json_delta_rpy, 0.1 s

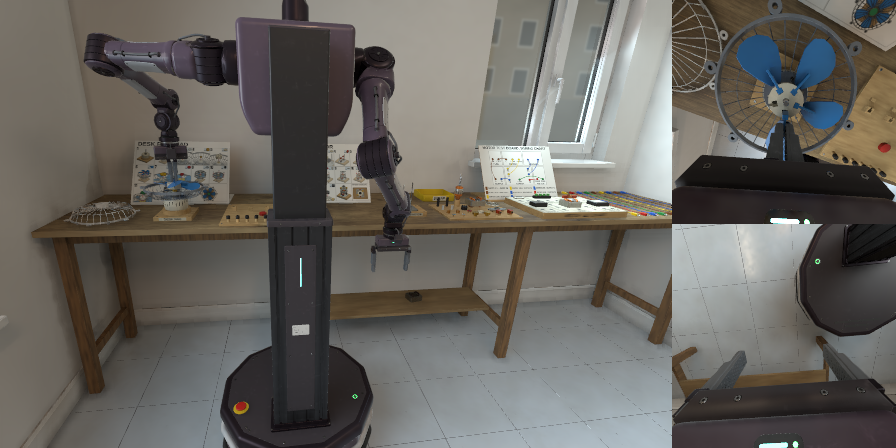R 118 -336 642, 0 0 -100, 0 100 0, 110. L 410 451 912, 0 0 -100, 32 -95 0, 2. Base. Camera -987 46 1184, 94 -15 -31, -15 -99 3

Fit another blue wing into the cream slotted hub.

{"left": {"position": {"x": 0.1, "y": 0.2, "z": -1.2}, "grip": 0.00}}
